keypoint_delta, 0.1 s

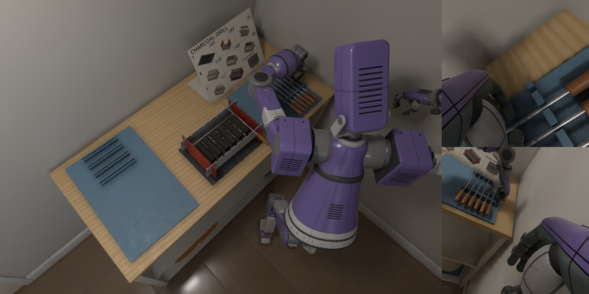R 752 969 680, 0 100 0, -48 0 87, 28, tips 15 25 124, 23 69 125, 6 68 125, -10 40 66. L 402 1198 1001, -25 94 -24, -68 -34 -65, 8, tips 18 -31 106, 18 -64 108, 7 -44 74, -10 -40 66. Base. Camera 1222, 1 89 46, 100 -1 0

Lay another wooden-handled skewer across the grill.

R500500500502500496498500504t500500500i500500500m500500500r500500500 L500500500505502505495497495t500495500i501505500m500500500r500500499 B500500500
